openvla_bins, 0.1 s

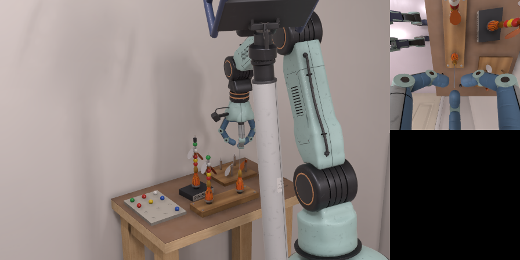R 137 49 1948, 2 93 36, -7 -36 93, 22, tips 0 -19 132, 17 9 132, -16 9 132. Base. Camera 937, -2 -93 -36

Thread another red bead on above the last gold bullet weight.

114 124 123 128 128 128 38 128 128 128 128 128 128 128 128 128 128 128 128
